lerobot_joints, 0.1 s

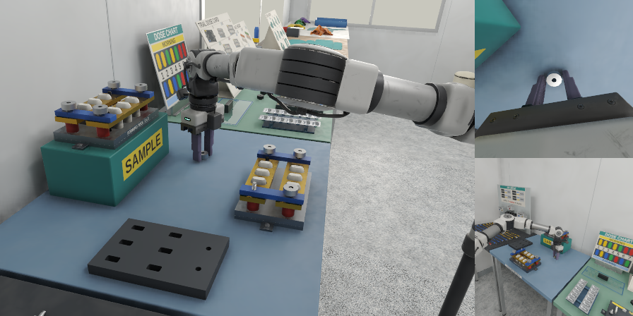R joints -23 103 102 81 75 80 -31, 809 -168 15, 1 0 -100, -42 -91 0, 34. Torso joints 596. Base. Camera 596 683 429, 13 -89 -44, -99 -16 4
{"j1.pos": -23.1, "j2.pos": 103.3, "j3.pos": 102.4, "j4.pos": 81.5, "j5.pos": 75.2, "j6.pos": 79.8, "j7.pos": -30.9, "grip.pos": 31, "t1.pos": 595.9, "forward.pos": 0.0, "left.pos": 0.0, "turn_left.pos": 0.0}

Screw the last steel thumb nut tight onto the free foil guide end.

{"j1.pos": -23.1, "j2.pos": 103.3, "j3.pos": 102.4, "j4.pos": 81.5, "j5.pos": 75.2, "j6.pos": 79.9, "j7.pos": -30.9, "grip.pos": 0, "t1.pos": 595.9, "forward.pos": 0.1, "left.pos": 0.0, "turn_left.pos": 0.0}
